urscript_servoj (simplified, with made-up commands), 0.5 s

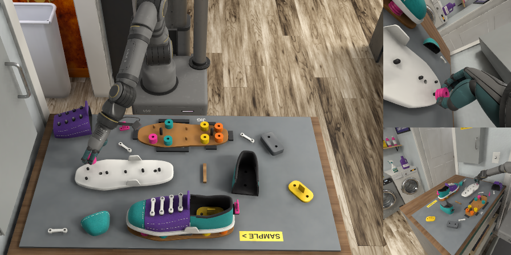R joints -7 12 -20 108 -52 24 50, 534 -171 929, 4 -35 -94, 90 -39 18, 19, tips 12 22 104, 19 53 105, 4 55 105. Torso joints 441. Base. Camera 1359 125 1997, -67 0 -75, -1 100 1
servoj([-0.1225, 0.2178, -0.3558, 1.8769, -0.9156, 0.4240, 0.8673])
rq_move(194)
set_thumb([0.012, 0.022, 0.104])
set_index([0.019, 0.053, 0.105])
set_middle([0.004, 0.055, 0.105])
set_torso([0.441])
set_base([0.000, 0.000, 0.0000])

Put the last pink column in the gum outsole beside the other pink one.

servoj([-0.4506, -0.1052, -0.1892, 2.2384, -1.0682, 1.0069, 1.4597])
rq_move(241)
set_thumb([0.014, 0.042, 0.098])
set_index([0.017, 0.040, 0.101])
set_middle([0.004, 0.048, 0.102])
set_base([0.000, 0.000, 0.0001])
